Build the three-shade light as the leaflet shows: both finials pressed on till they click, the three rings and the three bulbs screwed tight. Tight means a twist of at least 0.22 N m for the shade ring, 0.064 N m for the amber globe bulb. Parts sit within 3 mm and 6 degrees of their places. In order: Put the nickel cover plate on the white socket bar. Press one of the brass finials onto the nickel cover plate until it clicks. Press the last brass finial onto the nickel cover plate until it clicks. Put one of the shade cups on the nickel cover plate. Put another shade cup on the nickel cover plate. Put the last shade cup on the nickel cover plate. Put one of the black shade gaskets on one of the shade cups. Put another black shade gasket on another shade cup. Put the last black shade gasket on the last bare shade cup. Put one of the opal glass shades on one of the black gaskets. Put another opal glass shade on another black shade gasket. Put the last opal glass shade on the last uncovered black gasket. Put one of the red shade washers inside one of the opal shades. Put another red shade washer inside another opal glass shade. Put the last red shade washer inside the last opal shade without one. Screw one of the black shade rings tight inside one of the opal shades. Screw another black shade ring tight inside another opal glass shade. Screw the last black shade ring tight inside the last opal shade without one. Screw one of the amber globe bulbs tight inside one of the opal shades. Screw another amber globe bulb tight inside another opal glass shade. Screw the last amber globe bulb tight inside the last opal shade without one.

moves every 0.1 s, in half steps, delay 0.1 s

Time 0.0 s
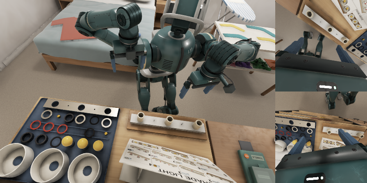C554 R495603354500600500597500525110e445581400 L568614332500600499404500474110e625585373

hold
R500496500 L500496500
R500484500e500484500 L500484500e500484500
R500468500e500468500 L500468500e500466500
R500454500e500456500 L500454500e498456501
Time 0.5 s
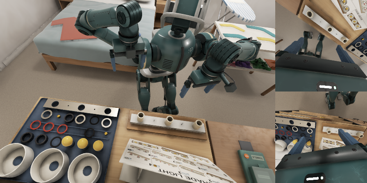C554 R495600354500600500597500526110e445580400 L568612331500600499404500474110e625583373

R500446500e504452501 L500446500e496454501
R500450500e502454501 L500450500e498456501
R500456500e500456500 L500456500e500456500
R500458500e500458500 L500458500e500456500
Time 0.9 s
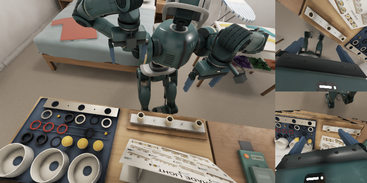C554 R495590354500600500597500526110e446570400 L568601332500600499404500474110e624574373

R500460500e500460500 L500460500e502458499
R500460500e500460500 L500460500e502460499
R500460500e500458500 L500460500e502460499
R500464500e498460501 L500464500e502460499
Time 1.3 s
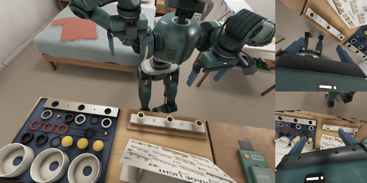C554 R495581354500600500597500525110e446561400 L568592332500600499404500474110e624565373

R500476500e496468499 L500476500e506466498
R500490500
hold
hold
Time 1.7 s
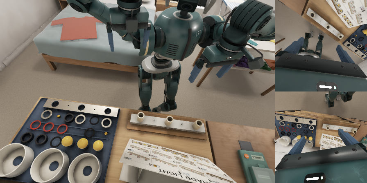C554 R495577354500600500597500525110e445554400 L568588332500600499404500474110e625558373

L500496500
hold
hold
B499496503
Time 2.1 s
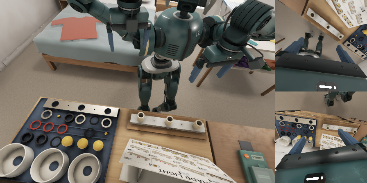C554 R495577354500600500597500525110e445554400 L568588332500600499404500474110e625558373

B497490507
B496484512
B495479516
B493473520
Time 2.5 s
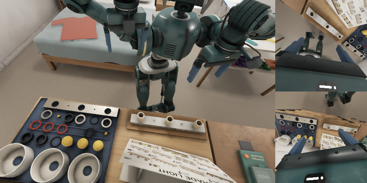C554 R493576352500600500596500528110e442554397 L566588332500600499404500471110e622558374

B492469524
B491466526
B491465527
B491464527
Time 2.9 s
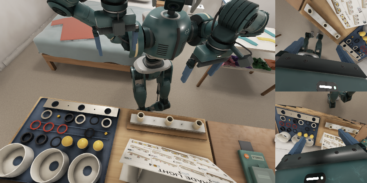C554 R485576347500600500594500535110e432554389 L559588332500600499407500464110e613558379

B492465526
B492467525
B493470523
B493474520
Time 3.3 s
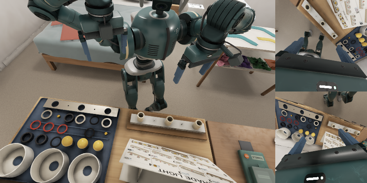C554 R476577341500600500590500543110e418554377 L551588332500600499410500457110e600558383

B494479516
B496485512
B498491507
hold
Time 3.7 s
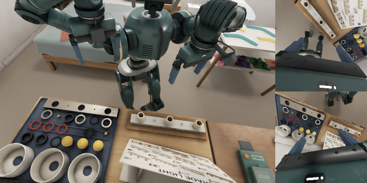C554 R472577338500600500589500546110e413554372 L548588332501600499412500453110e595558385

hold
hold
hold
hold
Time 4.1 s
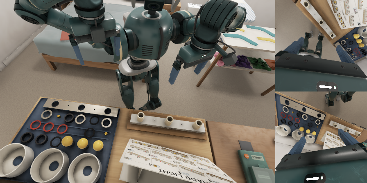C554 R472576338500600500589500546110e413554371 L548588332500600499412500453110e594558385

R492516501500502500460 L513500509e515490511
R482534503500508500460e481524509 L530500520e532482526
R470554504500524500463e472526532 L547498535e553480538
R462568505500542500500e470520554 L562498546e564478549
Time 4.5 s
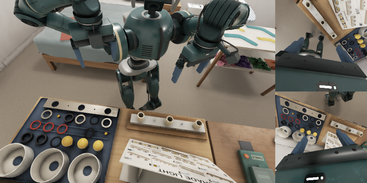C554 R470581338500600500591500542092e411557372 L552588334501600499412500453110e598556387

R458574505500558500500e478506576 L574500555e576484557
R456576505500570500500e486500581 L583500560e581498560
R456576507500574500500e487506571 L587498562e579508562
R456578507500574500500 L587498560e575512565
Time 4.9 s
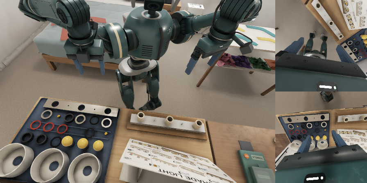C554 R460598339500600500600500498069e406560386 L568588346500600499412500453110e613554399

R456578505500572500500e490518549 L585498560e567512569
R456576505500572500500e493516545 L585498562e556502580
R456576505500574500500e491522537 L585498562e550504583
R456576505500574502500e488530529 L585498562e548514579
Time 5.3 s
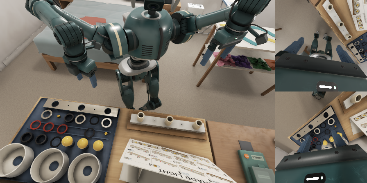C554 R451614340501600499584499446069e403563398 L586588360500600499412500453110e628555414

R456578505502572502500e490526527 L587500560e540512583
R456578505502572500500e498510528 L587500560e534516584
R456576505500574500500e498514524 L585498562e530518582
R458576505500574502500e497510518 L585500562e524522580
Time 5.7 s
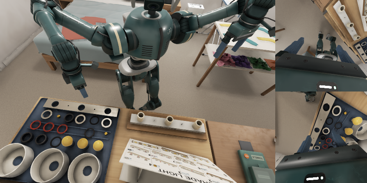C554 R441631341501600500544500410069e402568404 L605588373500600499412500453110e637558433

R456580505500570502500 L585500560e518522579
R456586505500564502500 L583498558e513524571
R458592505500546500500 L574498553e512526557
R460598505500524500500 L561500544e509524543
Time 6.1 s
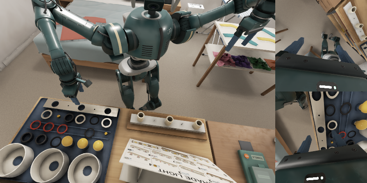C554 R432649342500600500496500400069e402568406 L622588386500600499412499453110e642564449

R470592502 L544500531e504514532
R484580501e493504458 L530498520e500504522
R494558500 L515500509e497498512
R498538500 Le498500504
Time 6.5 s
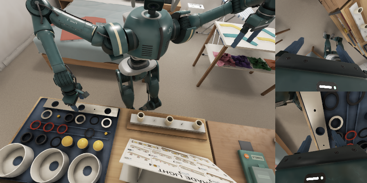C554 R427668343501600500490500401069e400570399 L631587392500600500412500453110e643567457

R500518498
hold
hold
hold
hold
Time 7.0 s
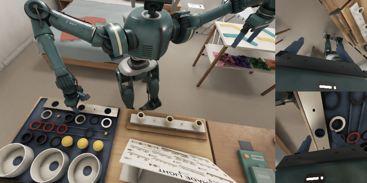C554 R427671342500600500490500401069e400571396 L631588392500600500412500453110e643567458

R490510505
R481522509500502502500
R477532512
R481538509
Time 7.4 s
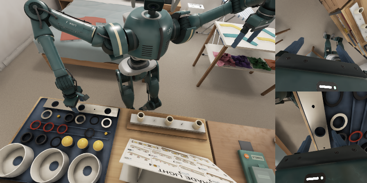C554 R424674344500600500489500401069e400571396 L631588392500600500412500453110e643567458

R488532505
R496524500
R500512500
hold
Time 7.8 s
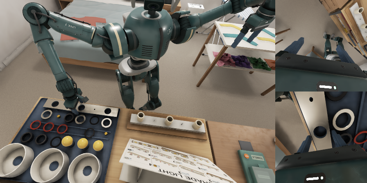C554 R422681344500600500489500401069e399573393 L631588392500600500412500453110e643567457

hold
R500500500500500500479
hold
hold
hold
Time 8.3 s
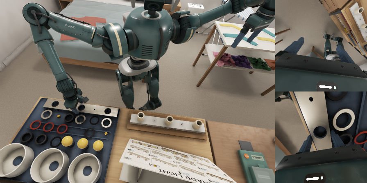C554 R422681344500600500489500401058e399573393 L631588392500600500412500453110e643567458

hold
hold
R500482500
R500462500
R500436500
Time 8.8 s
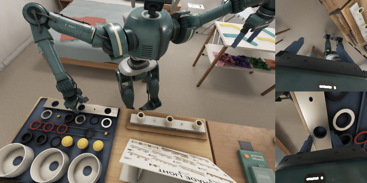C554 R422680344500600500489500401058e399573393 L631588392500600500412500453110e643567458

R506416498500500498500
R523416482e508484533
R546430467
R566456449500500500500
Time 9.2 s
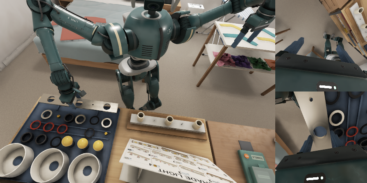C554 R424664343500600500489500401058e402567402 L631588392500600500412500453110e643567457

R582478440
R592492441 L500500500
R597498451
R604498466
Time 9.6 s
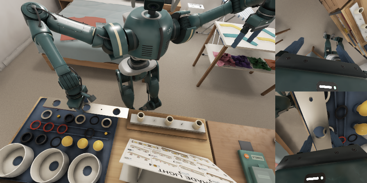C554 R440658332499600500488500401058e399572387 L631588392500600500412500453110e643567458

R609498482498498500500
R612498494
R612498500
R611498504
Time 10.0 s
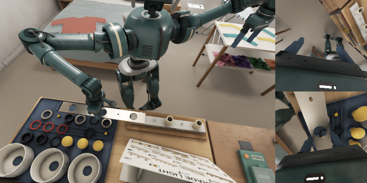C554 R463658327499600500489500401058e401588365 L631588392500600500412500453110e643567458

R611500510500498498500
R613498514e585608403
R613498516e602590410
R612498518e608564420
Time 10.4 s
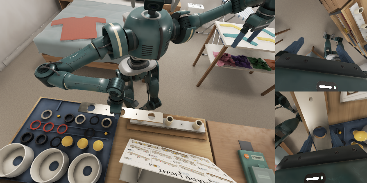C554 R487658329500600500489500401058e414613343 L631588392500600500412500453110e643567458

R610500520e611530428
R608498520498498500500e609502434
R608498522e610484442
R608498524e609470450
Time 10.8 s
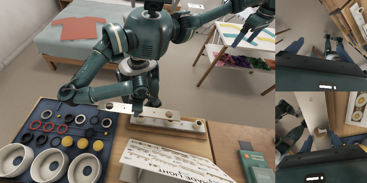C554 R510659333499600500489500401058e438621327 L631588392500600500412500453110e643567458

R608498524e609472462
R608498524e615484475
R606498524e609478484
R594498523e598478493
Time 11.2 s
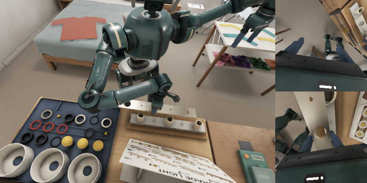C554 R534659338499600500489500401058e463616318 L631587392500600500412500453110e643567458

R580498520e580486500
R559500514e556498504
R539498507
R518498503498500498500
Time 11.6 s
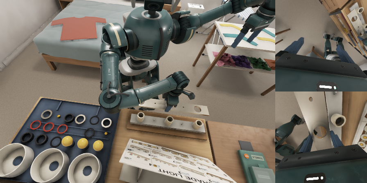C554 R551659342499600500489500401058e481613318 L631588392500600500412500453110e643567458

hold
hold
hold
hold
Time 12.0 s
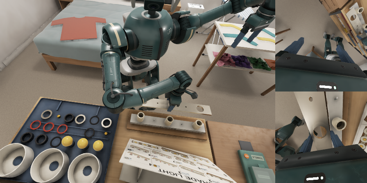C554 R553659343500600499489499401058e483613318 L631588392500600500412500453110e643567458

R497500484
R493502464
R490502445502502500500
R489504435
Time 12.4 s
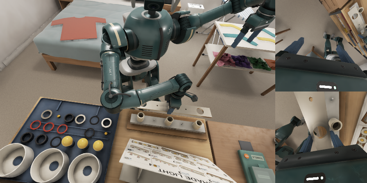C554 R552659338500600499490499401058e481613318 L631588392500600500412500453110e643567458

R489512437500502498500
R492520450
R494526472
R499530490
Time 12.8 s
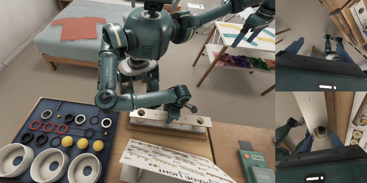C554 R550664325500600500489500401058e476614318 L631588392500600500412500453110e643567458

R500534498
R500534500
R500532500
R500532502
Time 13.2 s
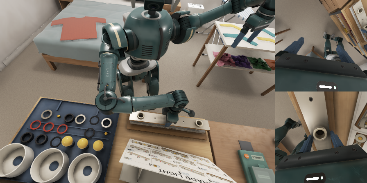C554 R550671325500600500488500401058e475617318 L631588392500600500412500453110e643567458

R500530502
R500524500
R500514500
hold
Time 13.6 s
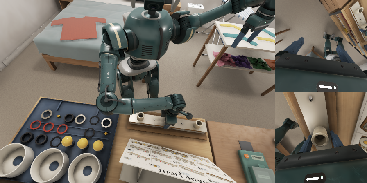C554 R550677325500600500488500401058e475620319 L631588392500600500412500453110e643567458

hold
R500504500500500500514
R500502500500500500511
R500502500
hold
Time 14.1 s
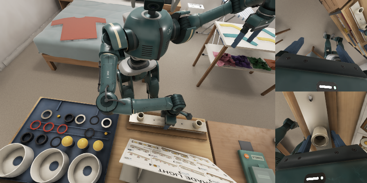C554 R550677325500600500488500401069e475620319 L631588392500600500412500453110e643567458

hold
hold
R500482500
R500462500
R498438500
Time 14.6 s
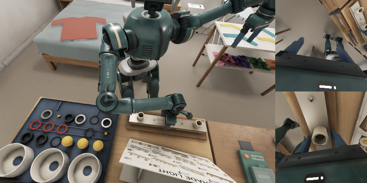C554 R550675325500600500488500401069e475620319 L631588392500600500412500453110e643567458

R488424501
R458430499
R424446498500502500500
R399468495500506500500
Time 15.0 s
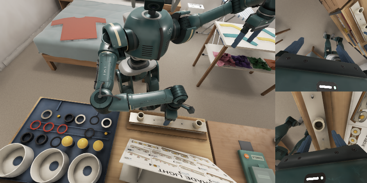C554 R544660325500600500488500401069e472613317 L631588392500600500412500453110e643567458

R391486496500510502500
R389498496502514502500
R389500496502518500500
R389500496502520500500
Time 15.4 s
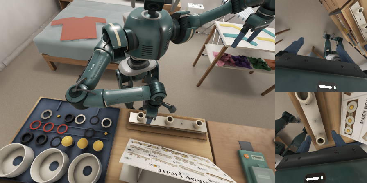C554 R521657324500600499480499402069e450611320 L631588392500600500412500453110e643567458

R390502498502520502500
R392502500500520502500
R392500500500520500500
R390500500500520500500
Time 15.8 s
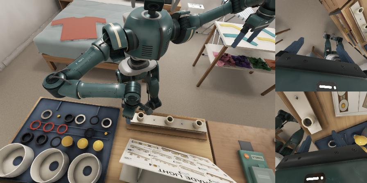C554 R498657323500600499466499406069e426608332 L631588392500600500412500453110e643567458

R390502502502522500500
R390500504502522500500
R392500506500520500500
R392500506500520500500
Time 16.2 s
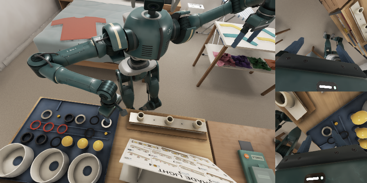C554 R471657324501600499450500414069e403599357 L631588392500600500412500453110e643567458

R390502506500520500500e460464603
R390500506500520500500e467472603
R390500508500520500500
R390502510502522500500
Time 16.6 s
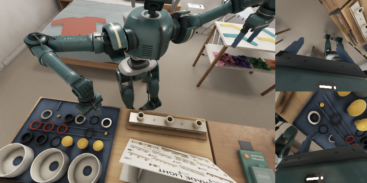C554 R450657325501600499439500421069e397593374 L631587392500600500412500453110e643567458

R390502510502522502500
R392500510500520502500
R392502510500518500500e501488564
R390502510500516500500e502494556
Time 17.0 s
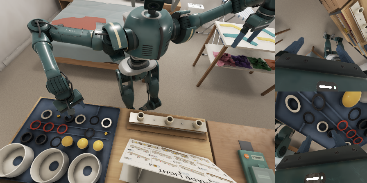C554 R427657327500600500428500431069e395588392 L631588392500600500412500453110e643567458

R392506510500514500500e503498542
R394516510500510500500e502498530
R404532509e501502514
R432550505e498510502
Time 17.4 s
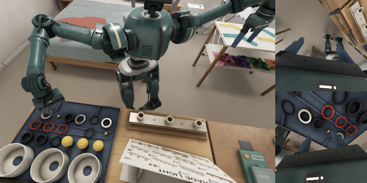C554 R404660329501600500422501438069e395587401 L631587392500600500412500453110e643567458

R464562503
R488554499
R498536500
R500516500
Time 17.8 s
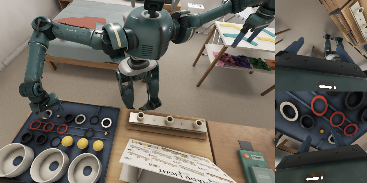C554 R396672330501600500422500438069e395590400 L631588392500600500412500453110e643567458

R500506500
hold
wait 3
R500500500500500500467
hold
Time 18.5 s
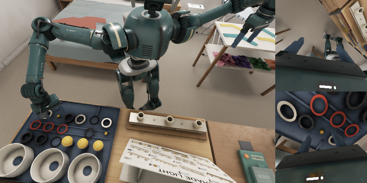C554 R396672330500600500422500438069e395590399 L631588392500600500412500453110e643567458

hold
hold
hold
hold
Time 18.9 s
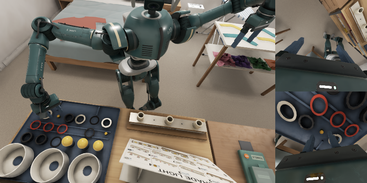C554 R396672330500600500422500438036e395590399 L631588392500600500412500453110e643567458

R500502500
R500512500
R498526500
R498534500
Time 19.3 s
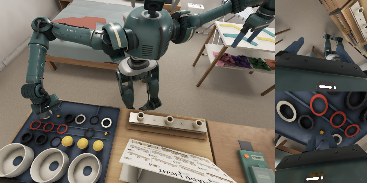C554 R396673330500600500422500438036e395590399 L631588392500600500412500453110e643567458

R498536500
R498530500
R500522500
Re500506498
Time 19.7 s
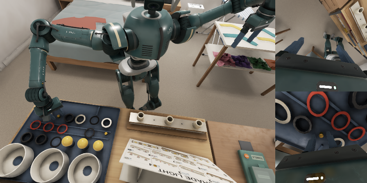C554 R396681330500600500422500438036e395591396 L631588392500600500412500453110e643567458

R500504502
hold
hold
R500500500500500500472
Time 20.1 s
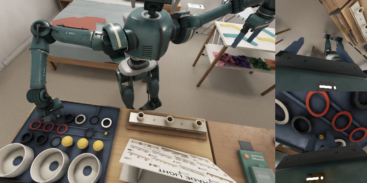C554 R396682330500600500422500438036e394592396 L631588392500600500412500453110e643567457

hold
hold
hold
hold
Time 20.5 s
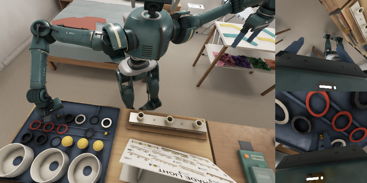C554 R396682330500600500422500438016e394592396 L631588392500600500412500453110e643567457

hold
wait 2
R500482500
R500462500
R500438500e502490526
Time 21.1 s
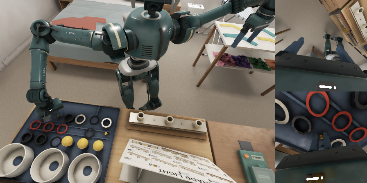C554 R396681330500600500422500438015e395591397 L631588392500600500412500453110e643567457

R504420500e502490530
R520412499
R542416497
R572440495
